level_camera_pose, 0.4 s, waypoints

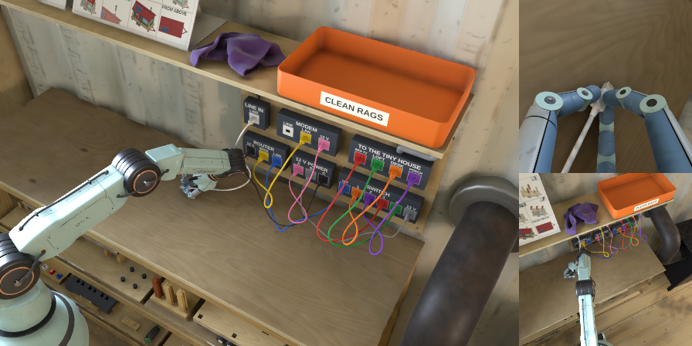R -251 1277 1248, -67 69 28, 7 -31 95, 7, tips 0 -14 146, 5 3 142, -12 8 146. Base. Camera 1298, 0 70 72, 100 0 0
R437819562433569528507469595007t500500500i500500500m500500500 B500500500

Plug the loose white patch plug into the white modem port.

R440808560434568532512468594000t500511495i495498496m512487492
